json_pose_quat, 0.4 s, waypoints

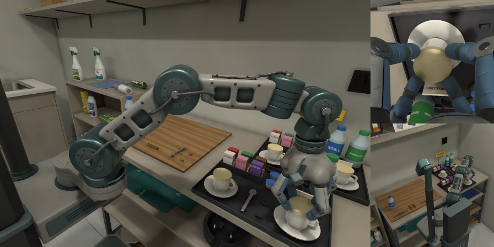R 319 -625 951, 6 -13 -99, 77 63 -4, 55, tips 0 -37 157, 37 0 157, 0 38 157, -36 0 157. Base. Camera -165 -596 1319, 75 54 -39, 59 -80 3
{"arm": {"position": [0.319, -0.625, 0.951], "rotation": [0.053, 0.425, 0.903, -0.047], "gripper": 0.055, "thumb": [0.000, -0.037, 0.157], "index": [0.037, 0.000, 0.157], "middle": [0.000, 0.038, 0.157], "ring": [-0.036, 0.000, 0.157]}, "base": [0.000, 0.000, 0.000]}

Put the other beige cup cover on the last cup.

{"arm": {"position": [0.320, -0.627, 0.945], "rotation": [0.024, 0.426, 0.904, -0.021], "gripper": 0.039, "thumb": [0.000, -0.034, 0.158], "index": [0.034, 0.000, 0.156], "middle": [0.000, 0.034, 0.155], "ring": [-0.033, 0.001, 0.156]}}
